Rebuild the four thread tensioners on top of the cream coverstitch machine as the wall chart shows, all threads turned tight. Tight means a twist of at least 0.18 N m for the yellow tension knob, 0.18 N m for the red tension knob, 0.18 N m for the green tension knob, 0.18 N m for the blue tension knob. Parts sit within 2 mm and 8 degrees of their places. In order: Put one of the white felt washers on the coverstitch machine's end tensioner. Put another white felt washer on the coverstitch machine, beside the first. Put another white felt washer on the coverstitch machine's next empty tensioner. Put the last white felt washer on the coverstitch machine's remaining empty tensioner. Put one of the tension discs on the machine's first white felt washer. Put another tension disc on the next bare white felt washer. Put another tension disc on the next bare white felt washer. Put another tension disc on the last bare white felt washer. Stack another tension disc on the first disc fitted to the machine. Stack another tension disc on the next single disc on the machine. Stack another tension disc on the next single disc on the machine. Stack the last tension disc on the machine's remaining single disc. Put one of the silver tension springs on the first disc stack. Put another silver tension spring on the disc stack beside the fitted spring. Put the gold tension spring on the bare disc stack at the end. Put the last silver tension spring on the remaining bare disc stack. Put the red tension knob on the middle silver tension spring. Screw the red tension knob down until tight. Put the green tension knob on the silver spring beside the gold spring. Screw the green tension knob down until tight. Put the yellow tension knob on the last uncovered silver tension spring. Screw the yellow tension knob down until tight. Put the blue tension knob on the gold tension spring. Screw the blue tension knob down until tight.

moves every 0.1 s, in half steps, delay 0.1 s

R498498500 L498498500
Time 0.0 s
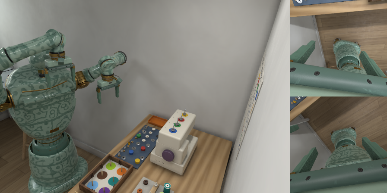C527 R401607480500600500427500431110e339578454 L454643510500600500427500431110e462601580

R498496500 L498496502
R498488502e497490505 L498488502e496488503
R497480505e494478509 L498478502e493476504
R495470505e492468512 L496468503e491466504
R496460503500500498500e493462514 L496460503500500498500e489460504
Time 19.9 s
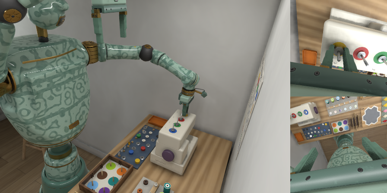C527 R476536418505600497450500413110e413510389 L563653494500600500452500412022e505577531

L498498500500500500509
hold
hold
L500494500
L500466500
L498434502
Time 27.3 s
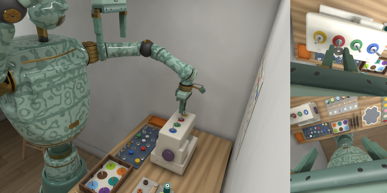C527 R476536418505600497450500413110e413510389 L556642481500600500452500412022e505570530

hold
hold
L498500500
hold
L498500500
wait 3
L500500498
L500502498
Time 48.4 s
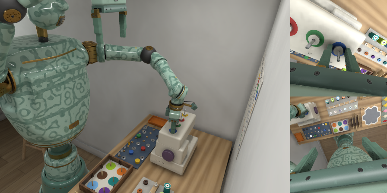C527 R475536418505600497450500413110e413510389 L542654455500600500477500403031e508574514

L500494502
L500462502500502500500e500472504
L498428502
L485408509502504498500
L466412519502508500504
L440446538500510500500
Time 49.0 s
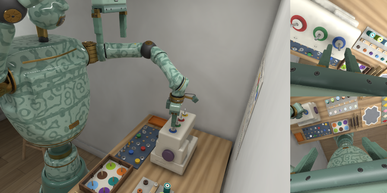C527 R476536417505600497450500413110e413510389 L541641456501600500475500403031e507567517

L420490556500508500500
L419530562500508502500
L427554563502508502500
L442574556502508502500
L455588552500508502500
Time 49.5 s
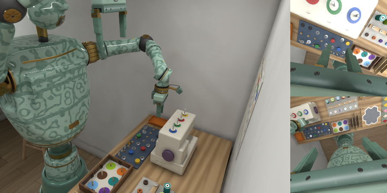C527 R475536418505600497450500413110e413510389 L523640469501600500467500406035e503565535

L465596547500508502500
L473600546500508500500
L480602540500508500500
L486604537500508500500e495542506
L493606533500508500500e498542496
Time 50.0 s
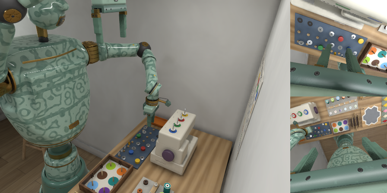C527 R475536418505600497450500413110e413510389 L515665482500600500460500408035e500577543

L497606530498508500500e499546490
L499602526498508500500
L500596520500508498500
L501580512500506498500
L500560504
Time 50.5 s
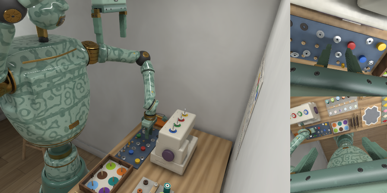C527 R476536418505600497450500413110e413510389 L514693489500600500453500412035e500589540

L500530500498502500500
L500508500
L500500502
hold
L498502500
